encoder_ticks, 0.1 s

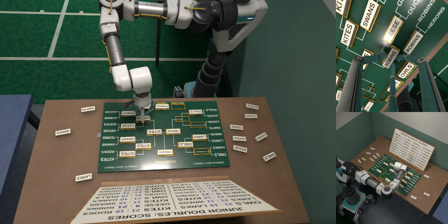R joints 72 107 -75 110 -88 79 14, 340 -532 839, 2 -1 -100, -99 16 -2, 24, tips 0 -22 200, 13 11 198, -13 11 198. Torso joints 270. Base. Camera 825 -595 1743, -47 18 -87, 24 97 8
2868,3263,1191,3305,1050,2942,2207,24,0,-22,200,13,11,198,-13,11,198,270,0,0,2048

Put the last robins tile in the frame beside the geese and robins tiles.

2863,3260,1183,3302,1047,2930,2206,9,0,-13,197,10,5,197,-8,5,197,270,0,0,2048
